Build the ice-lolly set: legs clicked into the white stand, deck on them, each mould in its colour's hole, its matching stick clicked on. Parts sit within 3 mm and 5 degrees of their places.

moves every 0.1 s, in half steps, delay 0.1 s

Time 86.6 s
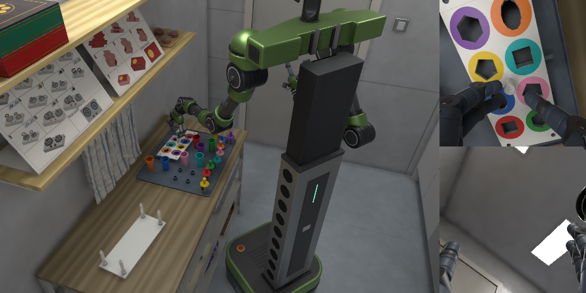C540 R592695654491402517549481415126t500425646i512574647m488574647e650735556 L440823666497599490425504566026t500522645i512479646m488479646e500742590

L501526496t500500501i500499500m500500501
Li500499501m500499500
Li500498501
Lt500496500i500503500m500504500
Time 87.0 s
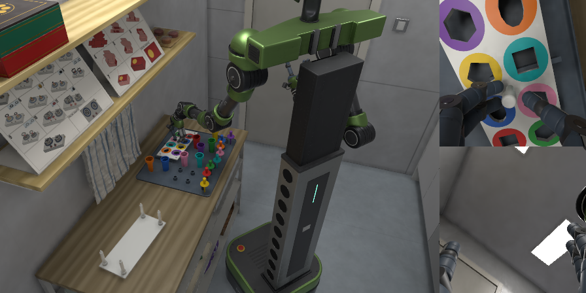C540 R592695654491402517549481415126t500425646i512574647m488574647e650735556 L440827665497599490425504566025t500521646i512479646m488479647e499741591

Lt500494500i500505500
Li500505500
Lt500495500i500505500m500505500
Lt500494500i500505500m500505500
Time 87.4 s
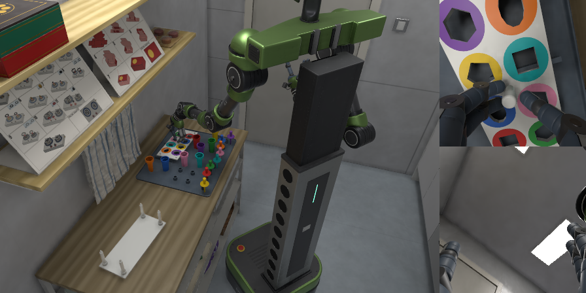C540 R592695654491402517549481415126t500425646i512574647m488574647e650735556 L440827665497599490425504566017t500517646i512483647m488483647e499741591

Lt500494500i500505500m500505500
Lt500494500i500505500m500505500
Lt500497499i500502499m500502499
Lt500495497i500504498m500504498
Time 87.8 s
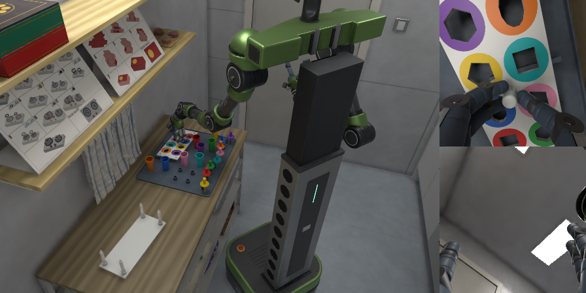C540 R592695654491402517549481415126t500425646i512574647m488574647e650735556 L440827665497599490425504566009t500512647i512487647m488486647e499741591

Lt500493496i500505497m500505497
hold
Lt500492497i500506498m500506498
hold
hold
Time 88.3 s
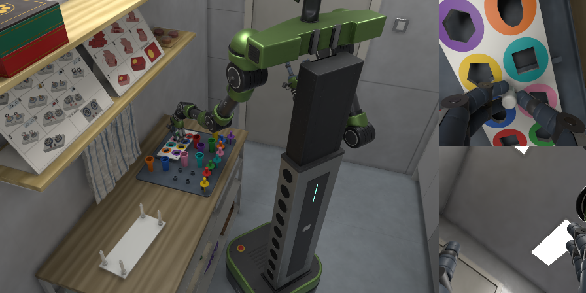C540 R592695654491402517549481415126t500425646i512574647m488574647e650735556 L440827665497599490425504566007t500512645i512487646m488487646e499741591

hold
L500472500
L500442500
L500404498
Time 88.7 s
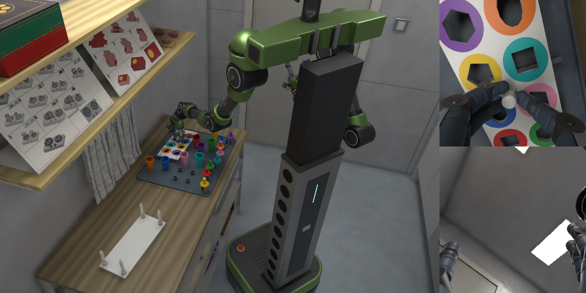C540 R592695654491402517549481415126t500425646i512574647m488574647e650735556 L440827665497599490425504566007t500511645i512487646m488487647e499742591

L504382491500496500500
L507376469500488500500
L512386448500478502500
L515416420500466502500
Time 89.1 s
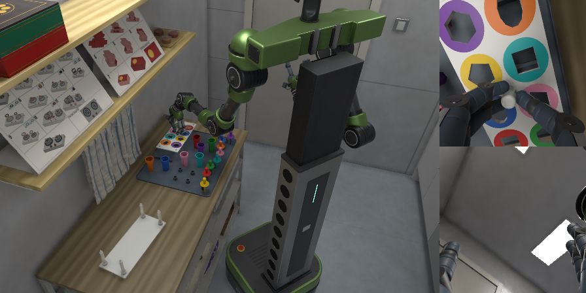C540 R592695654491402517549481415126t500425646i512574647m488574647e650735556 L440809664497599490423504564007t500511645i512487647m488487647e502745586

L519444402503458503500
L518472390503454503500
L517490388503452503500
L513498389501452504500
